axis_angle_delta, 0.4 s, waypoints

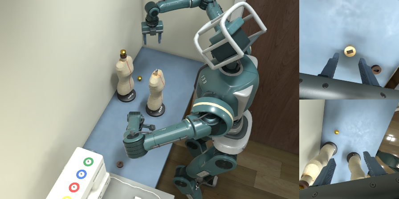R 474 -275 358, -1 -1 -100, -89 -45 2, 66. L 392 192 82, 0 -1 -100, -8 100 -1, 47. Base. Camera 14 1032 1567, 21 -59 -78, -94 -34 0

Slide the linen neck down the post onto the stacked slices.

right position: 0.0 0.0 0.0
left position: -0.1 0.2 -6.2; rotation: 0.94 0.31 0.11 0.5
base: 0.0 0.0 0.0
